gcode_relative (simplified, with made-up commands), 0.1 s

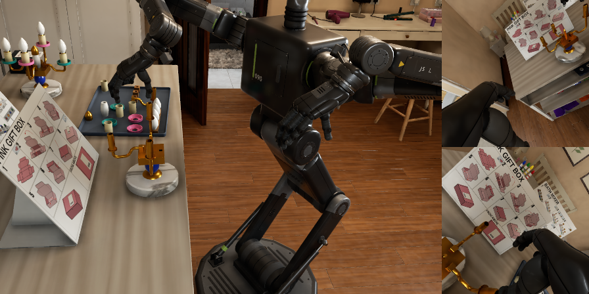R 431 -179 1110, -8 -16 -98, 96 -27 -3, 76, tips 15 1 124, 24 92 125, 7 92 125, -10 40 66, -22 39 60. L 236 341 1184, 1 0 -100, -94 34 -1, 96, tips 15 12 123, 21 -106 124, 4 -106 125, -13 -107 122, -28 -104 102. Base. Camera 858 912 1652, -49 -70 -52, -84 54 5

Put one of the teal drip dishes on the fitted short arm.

T1 G91 G1 X-1.4 Y-21.8 Z-6.7 A0.4 B0.1 C0.1 S76.1
